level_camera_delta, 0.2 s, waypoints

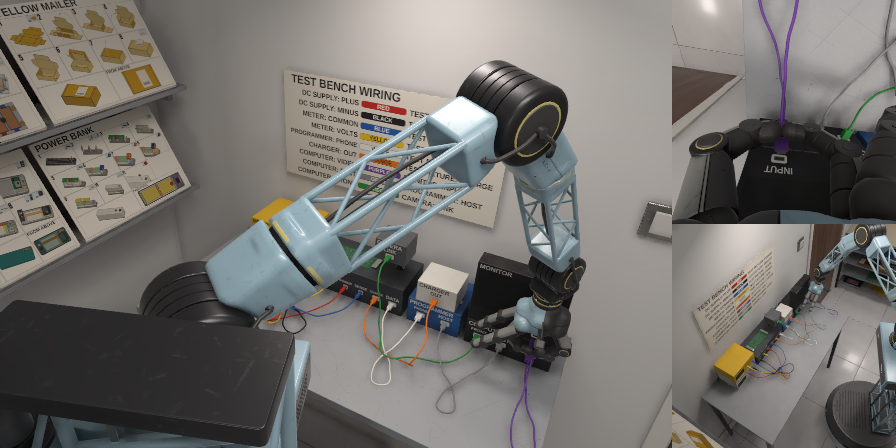R 474 881 884, 6 99 12, -91 1 41, 0, tips 0 -15 158, 30 125 157, 0 7 160, -30 126 155. Base. Camera 975, 1 52 86, 100 -2 0

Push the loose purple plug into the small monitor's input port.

R506499509t500502499i500502498m500495497r500500500 B500500500
